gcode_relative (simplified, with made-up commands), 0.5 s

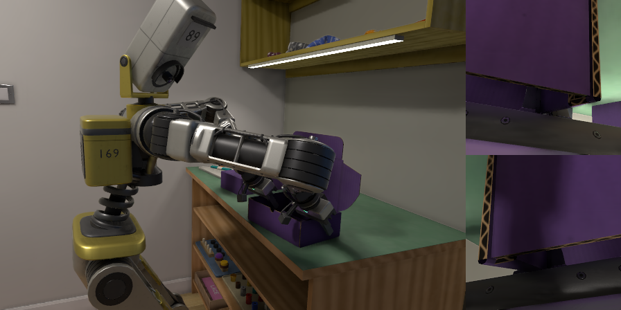R 496 -235 32, 62 5 -78, -10 100 -1, 9. L 472 3 38, 64 7 -76, -10 100 0, 9. Base. Camera -158 -912 400, 45 88 -17, 89 -45 2

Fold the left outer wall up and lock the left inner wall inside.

T1 G91 G1 X0.0 Y0.0 Z0.0 A0.0 B0.0 C0.0 S6.6
T2 G91 G1 X-1.0 Y0.2 Z-9.1 A0.0 B-0.5 C-0.1 S23.6
